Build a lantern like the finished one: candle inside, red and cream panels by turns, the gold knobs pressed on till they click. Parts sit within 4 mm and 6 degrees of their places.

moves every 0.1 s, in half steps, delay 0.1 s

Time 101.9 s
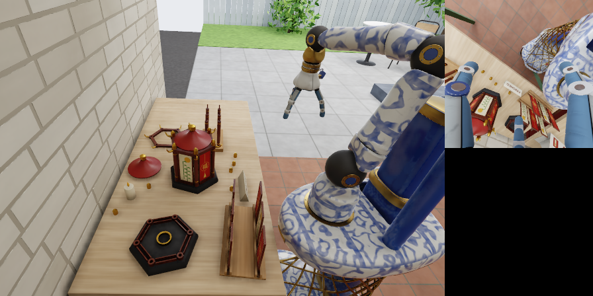C537 R579607461500600501517501401142t500418647i571541647m429541647e623538394

hold
R497500499t500506500i495497500m505497500
R495500499t500512500i490494500m510494500
Rt500511500i490494500m510494500
Rt500509499i491495499m509495499
Rt500506500i491495500m509495500
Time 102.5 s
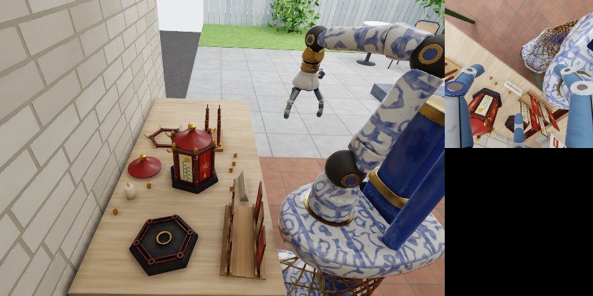C537 R578607461500600501517501401123t500430647i560535647m440535647e623538394

Rt500505500i490495500m510495500
Rt500506500i490494500m510494500
Rt500507500i490494500m510494500
Rt500508500i490494500m510494500
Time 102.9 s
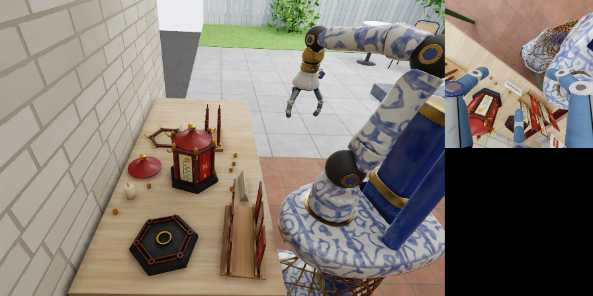C537 R578607461500600501517501401104t500437647i550529647m450529647e623538394

Rt500508500i490494500m510494500
Rt500508500i490494500m510494500e498490501
R500502500t500508500i491495500m509495500e498478501
Rt500508500i496497500m504497500e497470502
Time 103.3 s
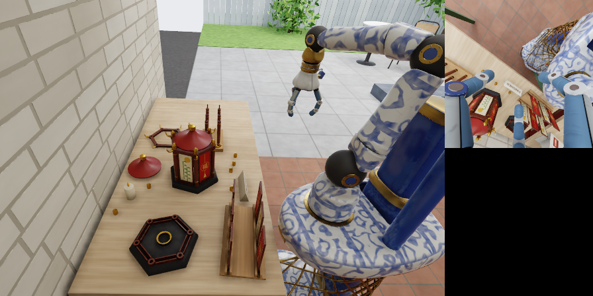C537 R578607461499600500517501401076t500448647i537521647m463521647e622536394

Rt500511500i496498500m504498500e495466503
Rt500508500i499499500m501499500e494462501
Rt500508498i487493496m513493496e492458502
R499500498t500502500i499500500m501500500e490456503
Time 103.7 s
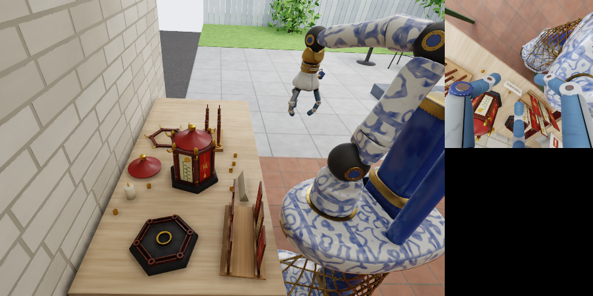C537 R578608461500600500517500401061t500459647i533519647m467519647e621528394

Rt500504499i497498499m503498499e490458503
R502498499t500502501i505503502m495503502e489460504
R502498499i503502501m497502501e489462504
Re490468503
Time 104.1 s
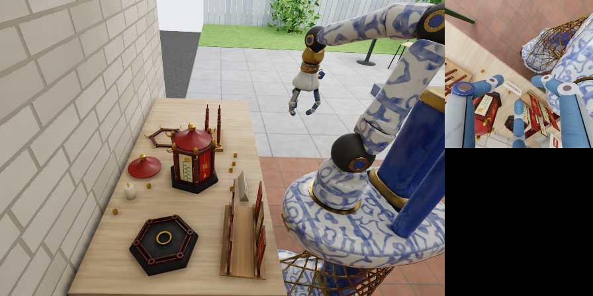C537 R578608461500600500517500401053t500463646i529517646m471517646e619521395

R500498500e492476502
Re494484501
hold
hold
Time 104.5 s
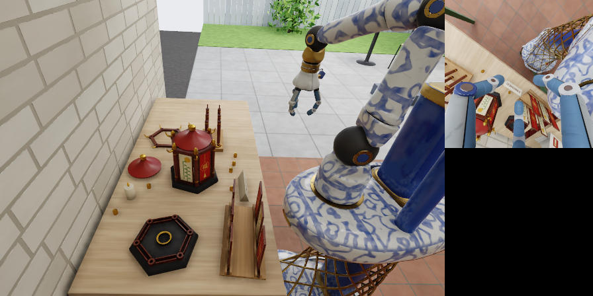C537 R578607461500600500517500401057t500463647i531518647m469518647e617516396

hold
hold
R491496493
R480492482
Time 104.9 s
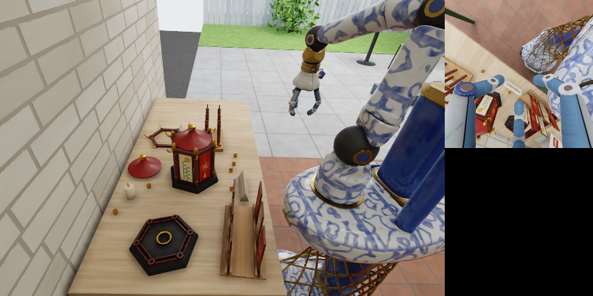C537 R578607461500600500517501401057t500463647i531518647m469518647e617515396

R465490465
R452490454
R446490453
R451492457
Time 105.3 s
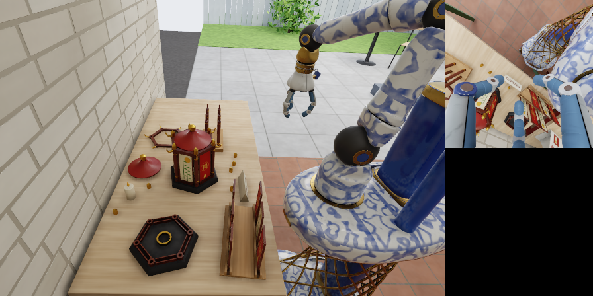C537 R568605452500600501517501401057t500463647i531518647m469518647e619516394

R465496468
R479498480
R490500492
R496500498
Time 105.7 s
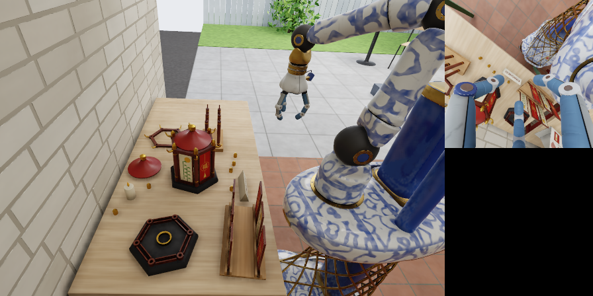C537 R563605447500600501517501401057t500463647i531518647m469518647e619516394

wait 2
B500499500
B501492500
B503480500
B505467500
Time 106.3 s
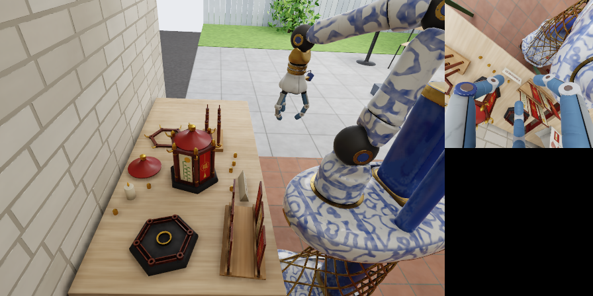C537 R562604448499600501517501401057t500463647i531518647m469518647e618516395

B507458499
B507454499
B507457499
B505464500
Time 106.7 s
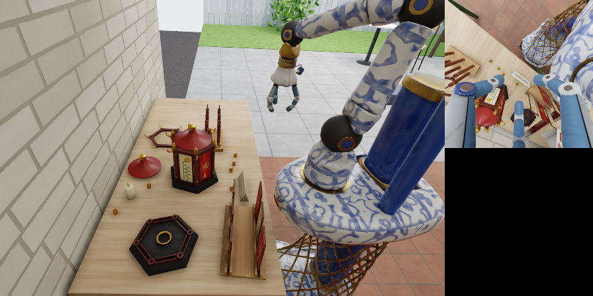C537 R556605467500600500517501401057t500463647i531518647m469518647e612516416

B504475500
B502488500
B503491500
B507483500
